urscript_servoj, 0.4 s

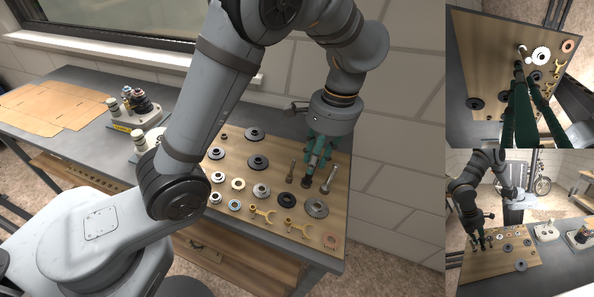R joints 37 1 24 101 -18 65 -18, 468 -315 108, -1 0 -100, -60 -80 0, 32. Torso joints 721. Base. Camera 25 -278 557, 63 33 -70, 43 -90 -4
servoj([0.6469, 0.0115, 0.4202, 1.7560, -0.3142, 1.1400, -0.3201])
rq_move(192)
set_torso([0.721])
set_base([0.000, 0.000, 0.0000])

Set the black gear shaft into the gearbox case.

servoj([0.6470, 0.0121, 0.4199, 1.7568, -0.3134, 1.1385, -0.3201])
rq_move(236)
